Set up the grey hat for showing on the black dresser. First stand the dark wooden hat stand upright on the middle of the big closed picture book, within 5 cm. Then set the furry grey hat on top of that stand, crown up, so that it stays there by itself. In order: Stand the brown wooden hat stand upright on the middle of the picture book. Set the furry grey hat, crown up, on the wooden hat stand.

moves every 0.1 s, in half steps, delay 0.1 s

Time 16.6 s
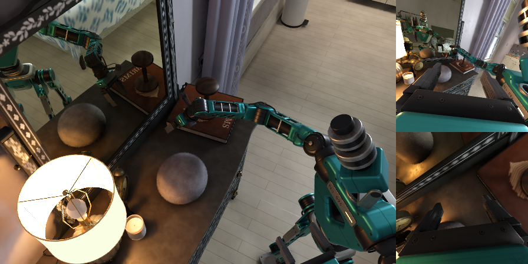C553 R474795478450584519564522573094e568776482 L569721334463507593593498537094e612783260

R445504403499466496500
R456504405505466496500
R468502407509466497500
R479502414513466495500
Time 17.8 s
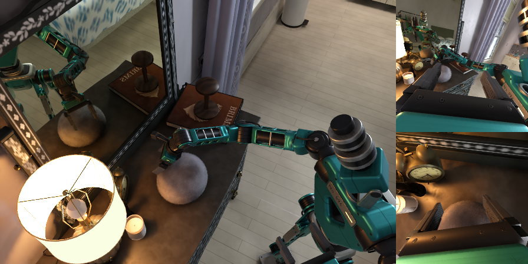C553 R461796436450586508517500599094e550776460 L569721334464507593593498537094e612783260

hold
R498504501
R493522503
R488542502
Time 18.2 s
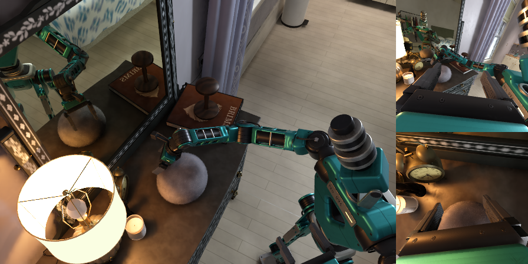C553 R461798436450586508517500599094e551777459 L569721334464507593593498537094e612783260

R490548502
R498544501
R511532496
R522520492
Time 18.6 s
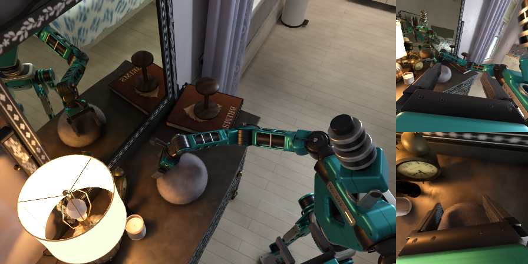C553 R460807436450586508517500599094e552780459 L569722334464507593593498537094e612783260

R530510489
R537504484
R550502475
R562504466
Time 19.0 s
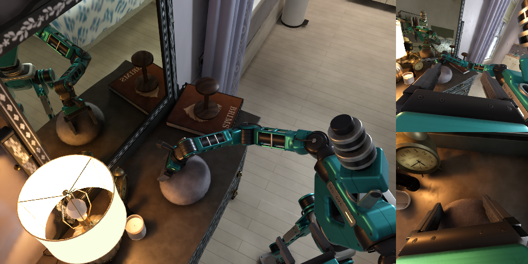C553 R469808432450586508517500599094e556783464 L569721334464507593593498537094e612783260

R567504462
R569504461
R567504462
R566502465
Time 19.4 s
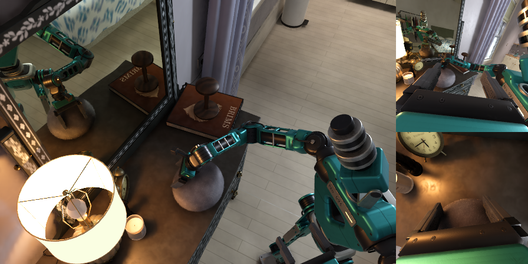C553 R483808424450586509517500599094e560786468 L569722334464507593593498537094e612783260

R565504463
R563502464
R553502470
R537502480
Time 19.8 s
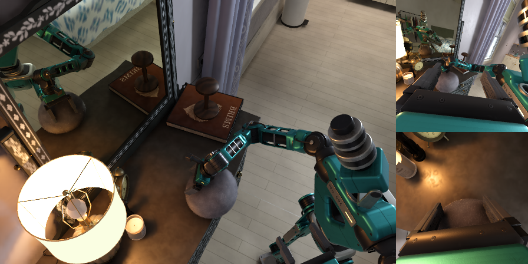C553 R497808417450586508517500599094e563788469 L569721334464507593593498537094e612783260

R519502489
hold
R500502500499500498500
hold
R498498501
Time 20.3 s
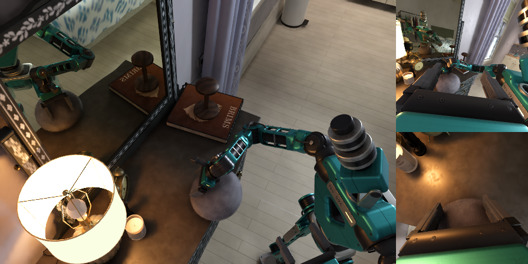C553 R499808416450586508517500599094e563789469 L569721334464507593593498537094e612783260

R492476501500500500500
R489452498501498504500
R500444477504492516500
R513448455506486528500
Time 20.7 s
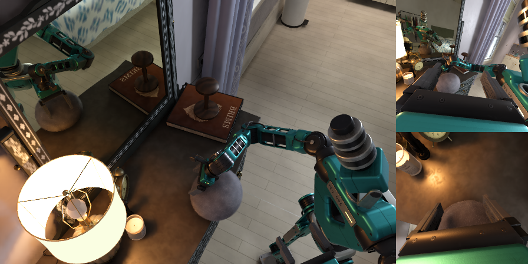C553 R499800414446584508514499599094e560786467 L568721334464507593593498537094e612783260

R521458443507484531500
R527468441508484533460
R528472438508484533460
R527474436508482533460
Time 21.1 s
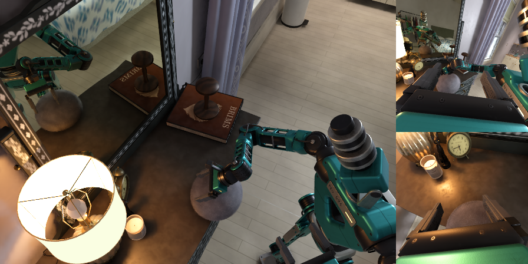C553 R504792401426567505502496600091e558787463 L569721334464507593593498537094e612783260

R527480436507482531460
R527486434507480531464
R526490433506480532500
R525496431505480530500
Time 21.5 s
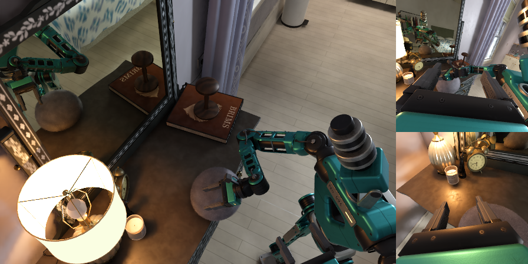C553 R511788386412546496489489599055e556790457 L569721334464507593593498537094e612783260

R525502431505478530500
R525506431505476530500
R527512434505478530500
R530518438502476529500
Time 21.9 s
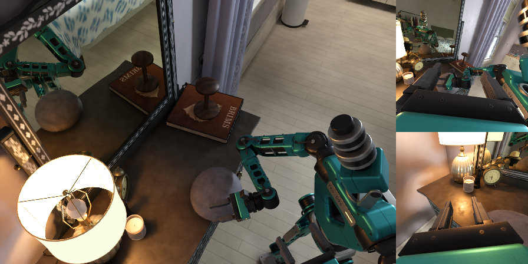C553 R517789371405525482477482596046e556794452 L569721334464507593593498537094e612783260

R531526441500474528500
R531534446500474528500
R532540454500474528500
R536548465497474527500
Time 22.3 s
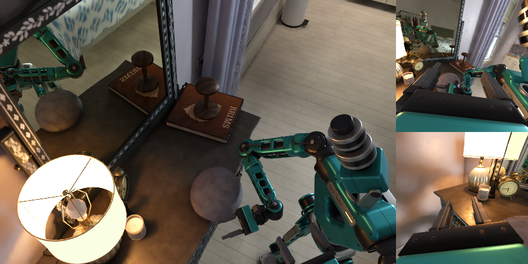C553 R524796359407505463463475590046e560798452 L569721334464507593593498537094e612783260

R539556479495474526500
R544564492493474526500
R549570512490472525500
R552574530487472522500
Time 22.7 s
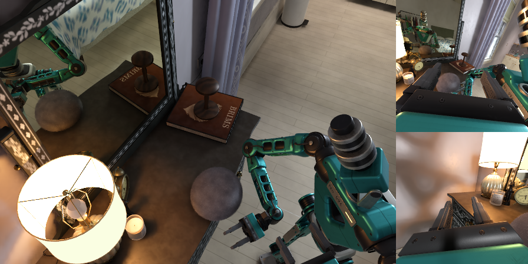C553 R534811358417485446451472582046e567802458 L569722334464507593593498537094e612783260

R550572549486476520500
R549566563485480516500e523496534
R546560572483484513500e519496529
R542554578485486510500e522498524
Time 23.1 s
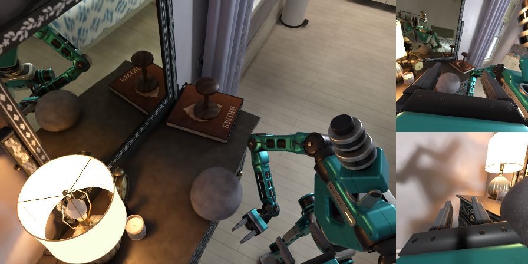C553 R545826371430469436441474577046e572801466 L569722334464507593593498537094e612783260

R538552584485488510500e522502519
R525550585485490510500
R489538579488492509500
R458522569493494505500
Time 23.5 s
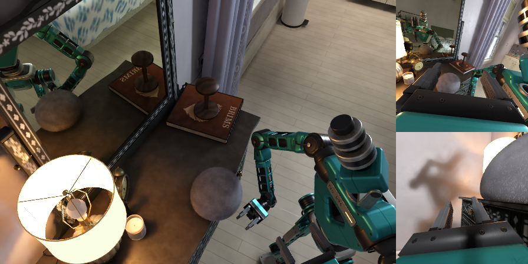C553 R549837390438458434436478574046e576801470 L569721334464507593593498537094e612783260

R450510549
R459502528
R477498513
hold
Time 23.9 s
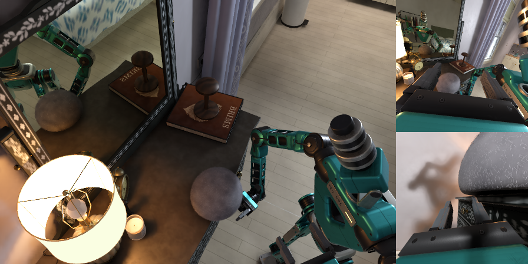C553 R540838397439456434435478573046e575799472 L569721334464507593593498537094e612783260

hold
R499498498
R492488490
R483478483
R478472481
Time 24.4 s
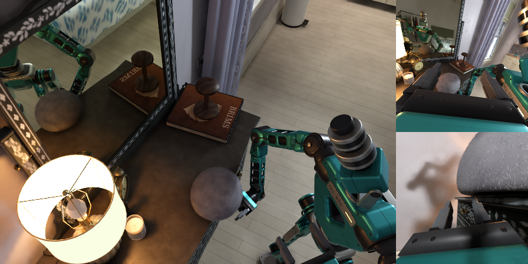C553 R539836396439456434436478574046e574798472 L569721334464507593593498537094e612783260

R477472479
R480476480
R483482483
R486486486
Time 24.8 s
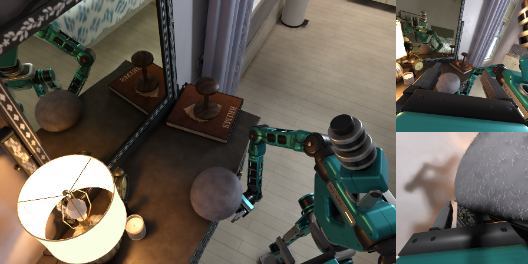C553 R534830391439457434436478574046e572796472 L569721334464507593593498537094e612783260

R489488487e489494493
R493492492
hold
hold
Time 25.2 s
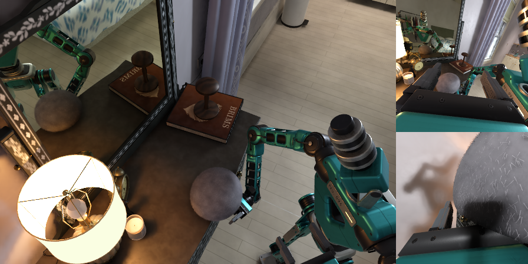C553 R532828389439456434436478574046e571795471 L569722334464507593593498537094e612783260

R500500500500500500492
hold
R500500500500500500492
hold
R500500500500500500492
hold
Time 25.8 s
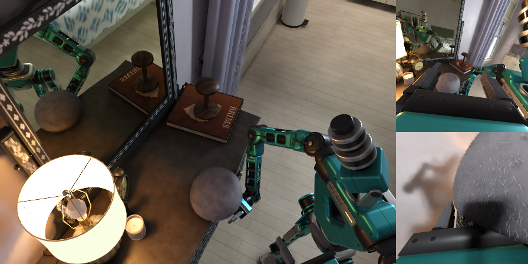C553 R532828389439456434436478574038e571795471 L569721334464507593593498537094e612783260

hold
R500500500500500500492
hold
R499500498500500500492
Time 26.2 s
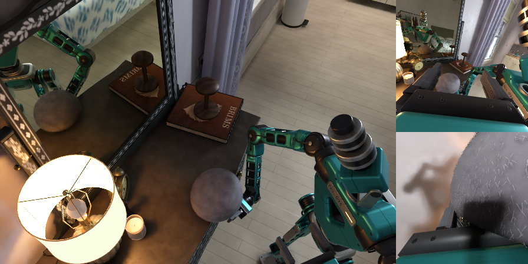C553 R532828389439456434436478574027e571795471 L569721334464507593593498537094e612783260

hold
R500500500500500500492
hold
hold
hold
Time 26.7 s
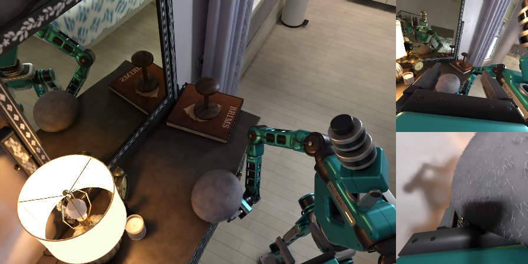C553 R532828389439456434436478574025e571795471 L569721334464507593593498537094e612783260

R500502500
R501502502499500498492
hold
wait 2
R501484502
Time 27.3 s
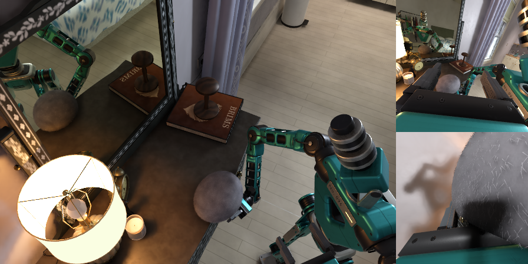C553 R532828389439456434436478574024e571795471 L569721334464507593593498537094e612783260

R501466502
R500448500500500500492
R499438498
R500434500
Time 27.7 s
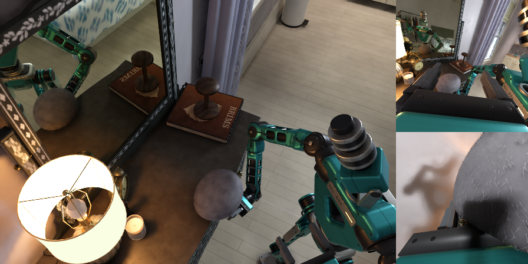C553 R533820389439456434436479574024e571789476 L569721334464507593593498537094e612783260

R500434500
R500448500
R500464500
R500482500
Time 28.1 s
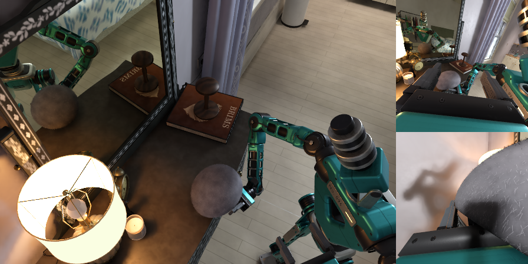C553 R532807389439456434436479574025e572783481 L569721334464507593593498537094e612783260

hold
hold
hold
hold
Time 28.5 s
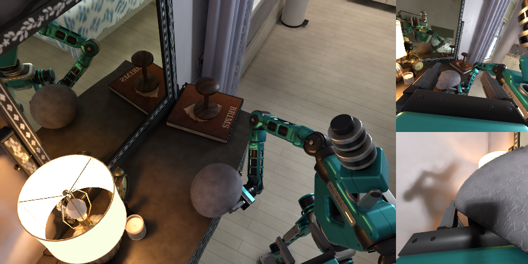C553 R532806389439456434436479574024e572783481 L569721334464507593593498537094e612783260

R500480500
R500456500500500500490e499472515
R500434500
R500426500
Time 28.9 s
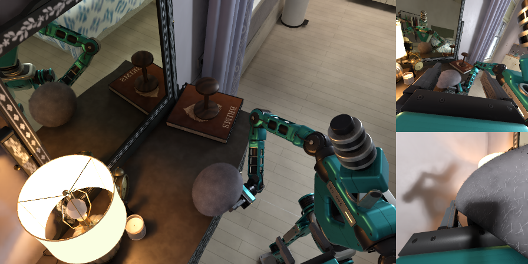C553 R532800389439456434436479574023e572778484 L569722334464507593593498537094e612783260

R500436500
R500456500501500502500
R500478500
R500492500
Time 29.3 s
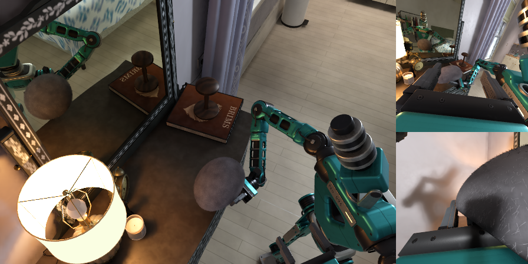C553 R532787389439456434436479574022e574773488 L569721334464507593593498537094e612783260

hold
R500500500501500502490
hold
R500496500502500499500
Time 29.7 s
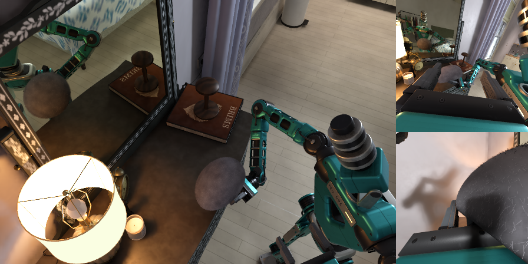C553 R532787389439456434436478574021e574773488 L569721334464507593593498537094e612783260

R501476502
R498452505500502500500
R482432522502510499500
R468424540504520500500
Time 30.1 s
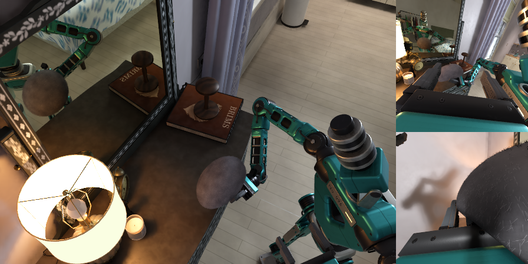C553 R532780390438457435437479575020e577768491 L569721334464507593593498537094e612783260

R455432557506528500500
R444444572506532498500
R439450578506536498500
R441454577506536498500
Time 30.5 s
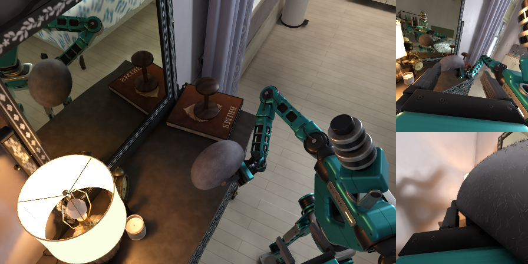C553 R520766404424460448454476586019e585758497 L569721334464507593593498537094e612783260

R447454580506536498500
R450452585506538498490
R458452588506538498500
R466452592504536499500
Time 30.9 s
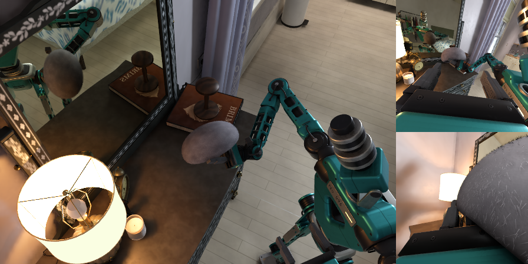C553 R509755422412463470479473594018e592751499 L569721334464507593593498537094e612783260

R476452596502536499500
R487450601501536502500e544484509
R496450604499536503500
R504452603496536501500
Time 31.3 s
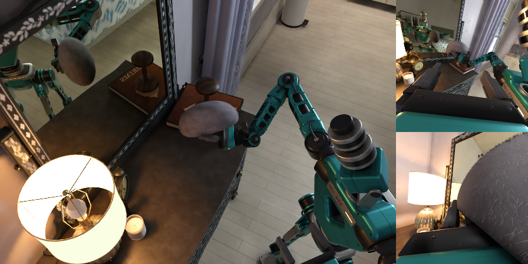C553 R504745444407464495505472596017e602747502 L569721334464507593593498537094e612783260

R509456603496534500500
R513460604496532501500
R515462608494532502500
R516466607492530501500e544490498
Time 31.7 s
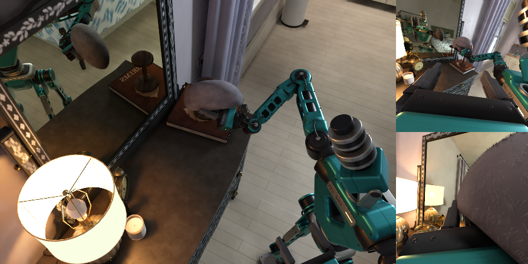C553 R506735467409463520530476592016e613743502 L569721334464507593593498537094e612783260

R517474609492528501500e544494498
R520478610492528501500e537496497
R522482609489528500500e533494496
R522486609487528500500e526494497
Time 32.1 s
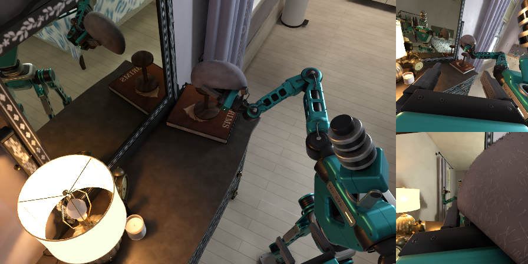C553 R509730491416465542549483585016e622741502 L569721334464507593593498537094e612783260

R522490609485526501500e525496497
R520496612483526500500e521498499
R520502610482526498500e510496498
R520508610480524497500e506496498
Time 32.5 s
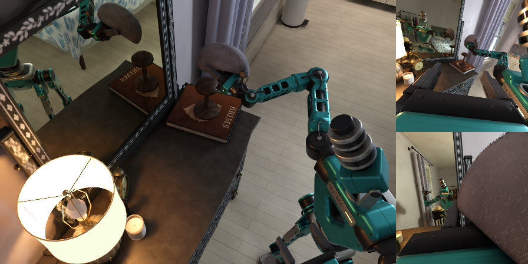C553 R514728516426472562565493575015e625741501 L569721334464507593593498537094e612783260

R518516606475524496500e500498500
R515524603472522493500e492498501
R507532593471520492500e484498502
R500538581471518490500e474500503
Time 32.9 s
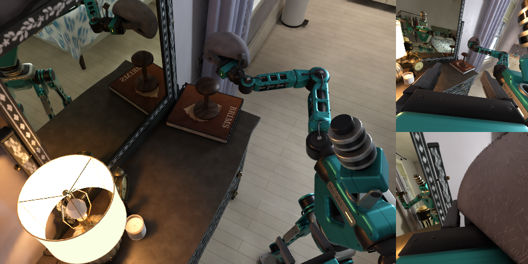C553 R517732540438488577577504563015e624740501 L569721334464507593593498537094e612784260

R491544567470516488500e465502504
R482548556469514486500e455504504
R474552546468512484500
R470554539468508484500
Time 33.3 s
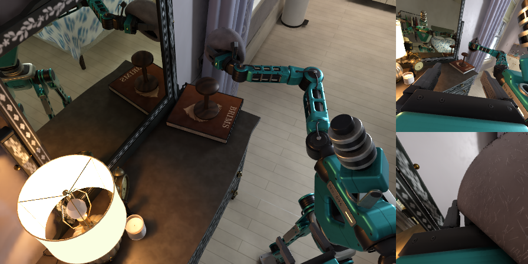C553 R514742555448513584585511551015e615741502 L569722334463507593593498537094e612783260

R469554531471508485500
R470550524474506486500
R477540517478504487500
R483526511484504491500
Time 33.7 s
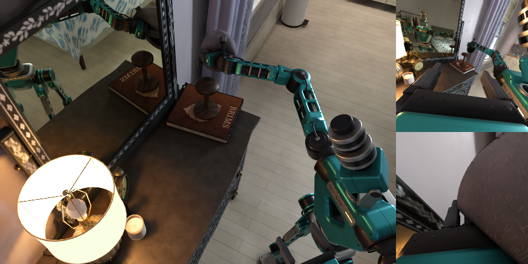C553 R508753562455537581589512544015e603745502 L568721334463507593593498537094e612783260

R491512503
R498504501499500498500
R502500499
hold
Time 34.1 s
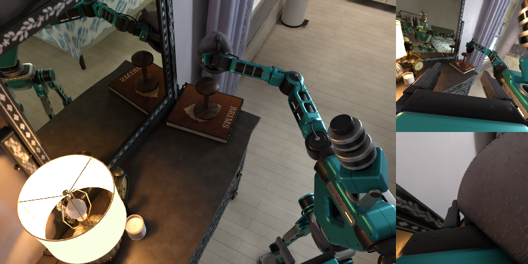C553 R506756563457542580590512542015e601746501 L569721334463507593593498537094e612783260

hold
hold
R499514496499500498505
R499528492
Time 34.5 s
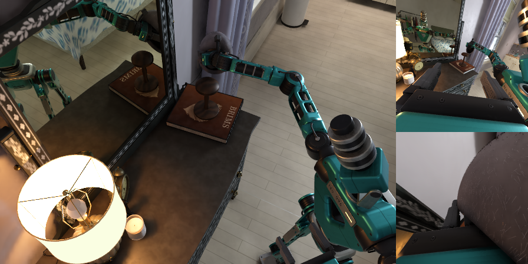C553 R506757562457542580590511543015e601746501 L569721334464507593593498537094e612783260

R498534490
R498534490
R497530491
R497526493
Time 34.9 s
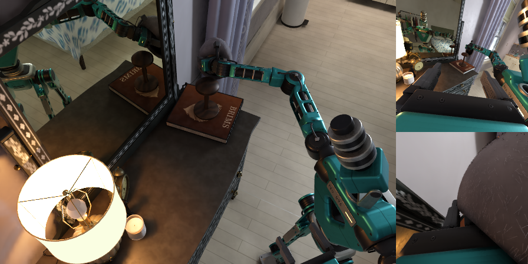C553 R506765560457542580590511543015e601745501 L569721334464507593593498537094e612783260

R500516496
hold
hold
R499500498
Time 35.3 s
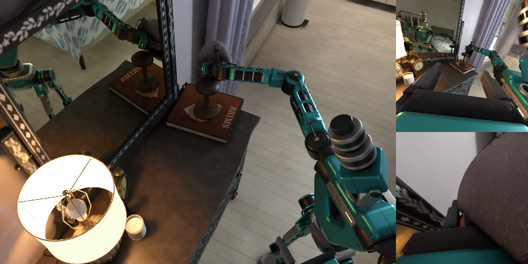C553 R506767560457542580590511543015e602745501 L569721334464507593593498537094e612783260

hold
R500500500502500499505
hold
hold
R500498500499500498507
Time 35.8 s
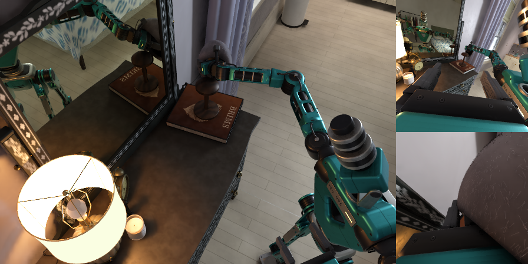C553 R506767560457542580590511543015e602745501 L569721334464507593593498537094e612783260

hold
hold
hold
hold
